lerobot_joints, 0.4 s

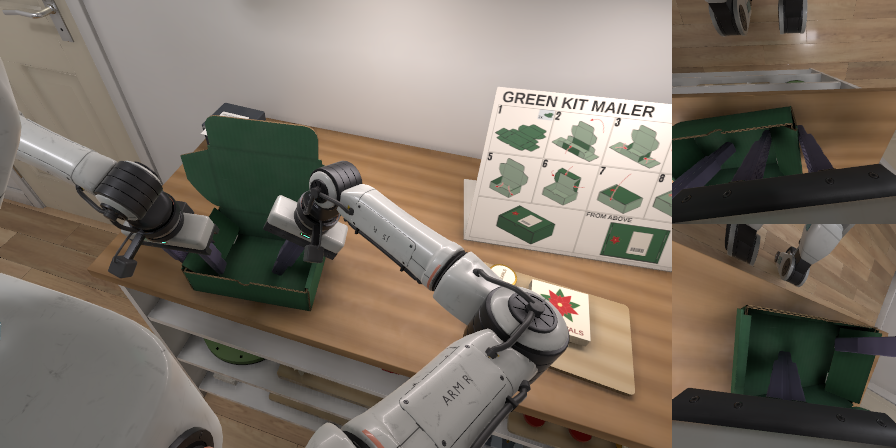R joints 74 36 -81 98 -88 71 -128, 453 -42 16, -5 43 -90, -11 90 43, 0. L joints 102 29 -106 124 -103 77 -77, 399 82 44, 27 0 -96, -11 99 -3, 48. Torso joints 289. Base. Camera 57 -288 647, 63 21 -75, 31 -95 0
{"right_j1.pos": 74.1, "right_j2.pos": 35.6, "right_j3.pos": -80.7, "right_j4.pos": 98.1, "right_j5.pos": -87.6, "right_j6.pos": 71.1, "right_j7.pos": -128.2, "right_grip.pos": 0, "left_j1.pos": 102.0, "left_j2.pos": 28.6, "left_j3.pos": -106.4, "left_j4.pos": 123.6, "left_j5.pos": -102.9, "left_j6.pos": 76.9, "left_j7.pos": -76.6, "left_grip.pos": 38, "t1.pos": 289.3, "forward.pos": 0.0, "left.pos": 0.0, "turn_left.pos": 0.0}

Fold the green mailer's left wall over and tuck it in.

{"right_j1.pos": 73.4, "right_j2.pos": 35.3, "right_j3.pos": -81.2, "right_j4.pos": 97.6, "right_j5.pos": -88.2, "right_j6.pos": 70.6, "right_j7.pos": -128.3, "right_grip.pos": 0, "left_j1.pos": 102.3, "left_j2.pos": 27.8, "left_j3.pos": -108.0, "left_j4.pos": 123.7, "left_j5.pos": -103.2, "left_j6.pos": 79.3, "left_j7.pos": -76.6, "left_grip.pos": 0, "t1.pos": 288.7, "forward.pos": 0.0, "left.pos": 0.0, "turn_left.pos": 0.0}
